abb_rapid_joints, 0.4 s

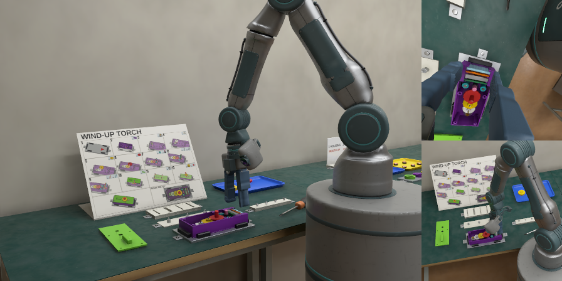R joints -28 24 137 9 26 -62, 315 171 874, -13 0 -99, -98 14 13, 56. Torso joints 181. Base. Camera -553 1026 1245, 76 -64 -15, -65 -76 -2
MoveAbsJ [-28.3,23.7,137.4,8.6,25.5,-61.7], vmax, fine, tool0;
g_MoveTo 56.3;
Set_torso [181.5];
Set_base [0.0,0.0,0.0];

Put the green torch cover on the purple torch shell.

MoveAbsJ [-35.9,27.3,125.5,6.0,34.8,-72.8], vmax, fine, tool0;
g_MoveTo 33.3;
Set_base [0.1,-0.1,0.0];
